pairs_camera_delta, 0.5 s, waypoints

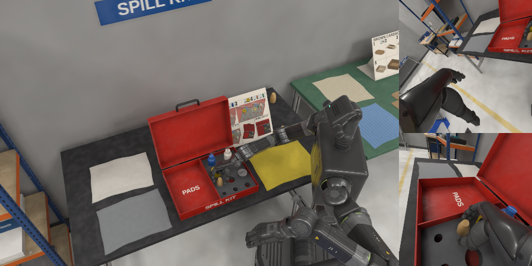R 108 256 1744, -13 92 37, -94 -24 25, 41, tips 15 18 124, 24 75 125, 6 75 125, -10 40 65, -22 40 59. L 242 394 1205, 5 70 71, 98 10 -17, 96, tips 15 12 123, 21 -106 124, 4 -106 125, -13 -107 122, -28 -104 102. Base. Camera 1484, -5 -70 -71

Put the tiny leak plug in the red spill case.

R: position x=-2 y=-39 z=-39 grip=+1 thumb thumb_x=+0 thumb_y=+0 thumb_z=+0 index index_x=+0 index_y=+0 index_z=+0 middle middle_x=+0 middle_y=+0 middle_z=+0 ring ring_x=+0 ring_y=+0 ring_z=+1 little little_x=+0 little_y=+0 little_z=+0 | L: position x=+0 y=+0 z=+0 | base forward=+0 left=+0 turn_left=+0.0
